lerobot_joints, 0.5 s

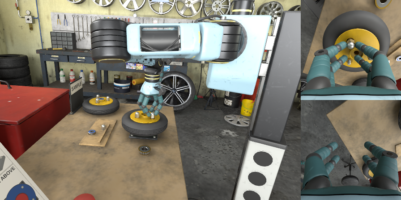R joints 103 47 -108 110 -84 78 153, 445 -166 171, 0 0 -100, 3 100 0, 58, tips 18 -37 131, 19 37 131, -19 37 131, -19 -37 131. L joints 89 42 -106 129 -102 78 147, 329 101 106, 0 0 -100, 53 85 0, 17, tips 19 16 131, 19 -17 131, -19 -16 131, -19 16 131. Torso joints 721. Base. Camera -8 779 426, 42 -84 -34, -89 -46 5
{"right_j1.pos": 103.4, "right_j2.pos": 46.5, "right_j3.pos": -108.5, "right_j4.pos": 110.1, "right_j5.pos": -84.4, "right_j6.pos": 78.5, "right_j7.pos": 153.4, "right_grip.pos": 52, "right_thumb_x.pos": 18.2, "right_thumb_y.pos": -36.9, "right_thumb_z.pos": 131.0, "right_index_x.pos": 18.6, "right_index_y.pos": 37.4, "right_index_z.pos": 131.0, "right_middle_x.pos": -18.6, "right_middle_y.pos": 37.2, "right_middle_z.pos": 131.0, "right_ring_x.pos": -18.6, "right_ring_y.pos": -36.9, "right_ring_z.pos": 130.8, "left_j1.pos": 88.7, "left_j2.pos": 41.5, "left_j3.pos": -105.8, "left_j4.pos": 129.3, "left_j5.pos": -101.7, "left_j6.pos": 77.6, "left_j7.pos": 147.1, "left_grip.pos": 15, "left_thumb_x.pos": 18.6, "left_thumb_y.pos": 16.4, "left_thumb_z.pos": 130.8, "left_index_x.pos": 18.6, "left_index_y.pos": -16.7, "left_index_z.pos": 131.2, "left_middle_x.pos": -18.6, "left_middle_y.pos": -16.0, "left_middle_z.pos": 130.9, "left_ring_x.pos": -18.6, "left_ring_y.pos": 16.3, "left_ring_z.pos": 131.2, "t1.pos": 721.0, "forward.pos": 0.0, "left.pos": 0.0, "turn_left.pos": 0.0}

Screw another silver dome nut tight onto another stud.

{"right_j1.pos": 103.3, "right_j2.pos": 46.5, "right_j3.pos": -108.5, "right_j4.pos": 110.2, "right_j5.pos": -84.5, "right_j6.pos": 78.3, "right_j7.pos": 153.5, "right_grip.pos": 52, "right_thumb_x.pos": 18.6, "right_thumb_y.pos": -37.7, "right_thumb_z.pos": 130.5, "right_index_x.pos": 18.6, "right_index_y.pos": 37.8, "right_index_z.pos": 130.9, "right_middle_x.pos": -18.6, "right_middle_y.pos": 37.7, "right_middle_z.pos": 131.0, "right_ring_x.pos": -18.6, "right_ring_y.pos": -37.6, "right_ring_z.pos": 130.8, "left_j1.pos": 91.4, "left_j2.pos": 39.2, "left_j3.pos": -108.9, "left_j4.pos": 131.0, "left_j5.pos": -101.7, "left_j6.pos": 75.4, "left_j7.pos": 102.7, "left_grip.pos": 0, "left_thumb_x.pos": 18.6, "left_thumb_y.pos": -6.8, "left_thumb_z.pos": 119.1, "left_index_x.pos": 18.6, "left_index_y.pos": 17.9, "left_index_z.pos": 111.5, "left_middle_x.pos": -18.6, "left_middle_y.pos": 16.3, "left_middle_z.pos": 112.4, "left_ring_x.pos": -18.6, "left_ring_y.pos": -16.9, "left_ring_z.pos": 112.6, "t1.pos": 722.4, "forward.pos": 0.1, "left.pos": 0.0, "turn_left.pos": 0.0}
